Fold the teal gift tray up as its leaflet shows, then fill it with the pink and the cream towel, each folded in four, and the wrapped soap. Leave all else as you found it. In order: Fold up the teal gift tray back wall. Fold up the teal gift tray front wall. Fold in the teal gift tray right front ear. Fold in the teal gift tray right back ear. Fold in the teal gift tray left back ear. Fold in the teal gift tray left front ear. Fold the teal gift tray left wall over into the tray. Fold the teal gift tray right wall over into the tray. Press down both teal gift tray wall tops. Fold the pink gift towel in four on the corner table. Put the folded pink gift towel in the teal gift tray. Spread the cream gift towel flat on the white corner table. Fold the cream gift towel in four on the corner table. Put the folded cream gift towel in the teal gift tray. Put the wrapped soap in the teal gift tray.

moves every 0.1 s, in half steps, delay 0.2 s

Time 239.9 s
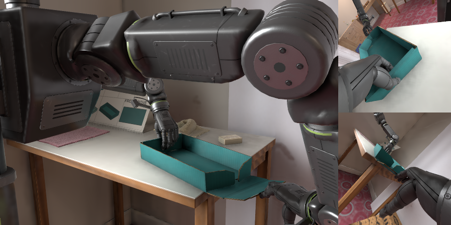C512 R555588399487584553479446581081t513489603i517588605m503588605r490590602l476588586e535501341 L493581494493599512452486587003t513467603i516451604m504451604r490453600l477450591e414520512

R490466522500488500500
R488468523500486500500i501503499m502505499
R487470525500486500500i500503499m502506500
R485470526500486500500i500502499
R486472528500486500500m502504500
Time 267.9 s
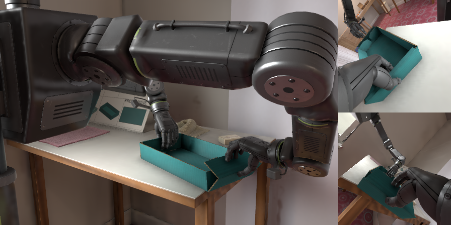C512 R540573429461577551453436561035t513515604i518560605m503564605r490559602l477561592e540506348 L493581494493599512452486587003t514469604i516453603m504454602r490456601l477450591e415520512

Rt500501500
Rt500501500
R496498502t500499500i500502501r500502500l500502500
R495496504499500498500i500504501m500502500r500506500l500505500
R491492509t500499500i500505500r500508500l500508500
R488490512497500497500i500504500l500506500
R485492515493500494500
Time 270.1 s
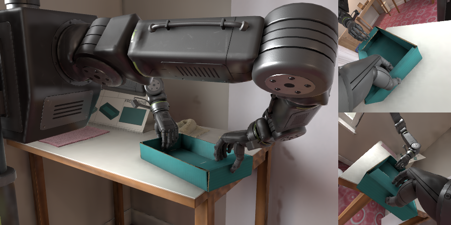C512 R535574435480595526442468575038t513514605i518565605m503564605r490565602l476566592e539503347 L493581494493599512452486587003t514469604i516453603m504454602r490456601l477450591e415520512

R495506502483500486500t500507499i500497500m500499500
R497506503483500486500t500512498i500494499m500497500
R496508502481500487500t501518496i500491498m500495499
R498508501481500487500t500497501i500501500m500501501r500498500l501498500
R498510501484500488500t500504500i500497500m500499500r500494500l501494500
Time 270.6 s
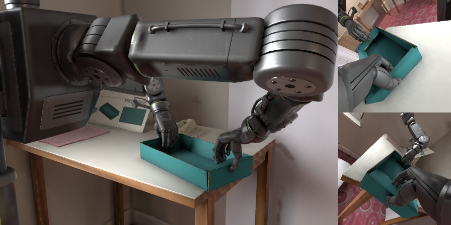C512 R535575435489598514440482578032t513519604i518563605m503564605r490564602l476566592e540503348 L493581494493599512452486587003t514469604i516453603m504454602r490456601l477450591e415520512

R498510501486500489500
R500512500489500490500
R499514498492500492500
R501514497493500494500
R500512496
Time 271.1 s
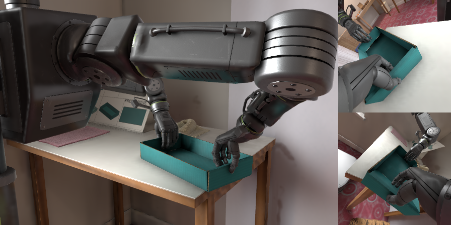C512 R535576435497600504439495579028t513521604i518561605m503563605r490558602l477560592e541505350 L493581494493599512452486587003t514469604i516453603m504454602r490456601l477450591e415520512

R500510496
R501508497497500499500 Lt501470484i501518491m500507497r501502500
Rr500499500
hold
Lr500499500
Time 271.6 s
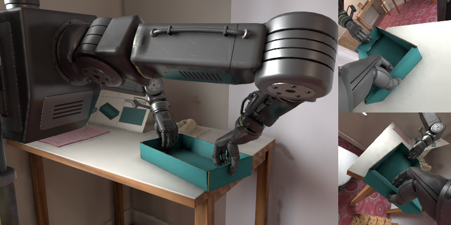C512 R536578435500600501439499579026t513523604i518560605m503563605r490558602l477560592e541505351 L493581494493599512452486587003t514469604i516453603m504454602r490456601l477450591e415520512

Rt500504499i500497500m500497500l500498500
hold
Rl500498500 Lr500503499
Ri500497500r500499500
hold
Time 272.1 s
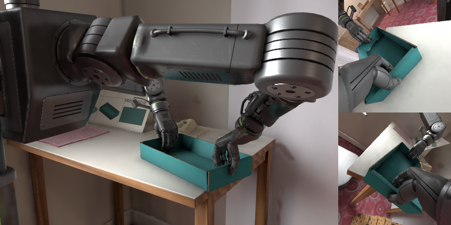C512 R536578435500600501439499579024t513523604i518559605m503561605r490558602l477558592e541505351 L493581494493599512452486587003t514469604i515453603m504454602r490455601l477450591e415520512

Lt502470484m500508496r500501500
Rr500499500
Lr499500500
hold
R500502496503500501500
R502502495503500503500r500499500 Lm501508495r500499500
R502502495506500504500
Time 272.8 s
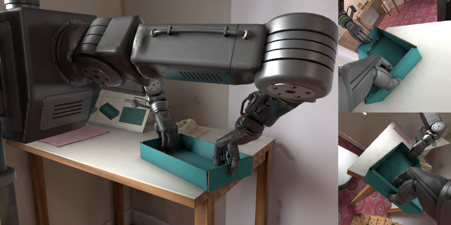C512 R536578435500600500439499579023t513524604i518559605m503560605r490557602l477558592e541505351 L493581494493599512452486587003t514469604i515453603m503454602r489455602l477450591e415520512

R502502495507500506500
R504502494507500506500r500498500 Lr501502499
R504504494507500506500t500502500
R504504494507500506500i499496499
R504502494506500504500t500502500i499494499m500498500r500497499l500498500
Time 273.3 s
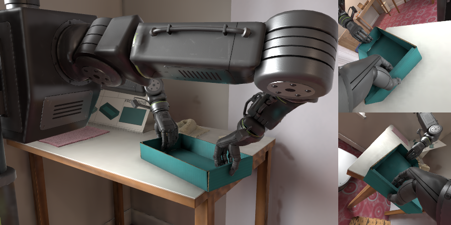C512 R536578434497600504439495579023t513524603i518559605m503560605r490558602l477558592e541505350 L493581494493599512452486587003t514469604i515453603m502454602r490455601l477450591e415520512

R503502492506500504500
R503502492504500505500
R503502492504500505500i500495499
R504500494503500503500
R504500494503500503500t500502499i500496499r500499500
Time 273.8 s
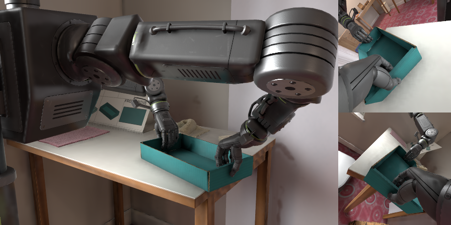C512 R536578434494599509439489579021t513526604i517559605m503560605r489558602l477556592e540504349 L493581494493599512452486587003t514469604i515453603m502454602r490455601l477450591e415520512

hold
R502500495
hold
hold
hold
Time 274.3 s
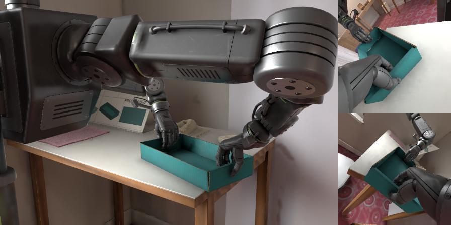C512 R537578433492599511439486578020t513527603i517560605m503560605r489559603l477556592e540504349 L493581494493599512452486587003t514469603i515453603m502454602r490455601l477450591e415520512

hold
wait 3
Rt500502500i500494499
Rt501504500i500493499m500497499
Rt501505499
Rt501506498i500491498m500495499r500497499l500499500
